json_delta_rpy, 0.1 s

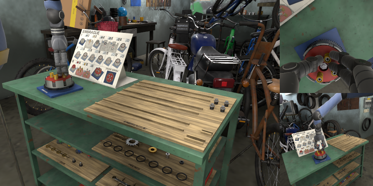R 753 126 100, 1 0 -100, -86 -50 -1, 12, tips 0 -18 177, 15 16 178, -15 16 178. Base. Camera -171 -511 403, 90 24 -37, 25 -97 0

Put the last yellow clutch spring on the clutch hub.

{"arm": {"grip": 0.17}}
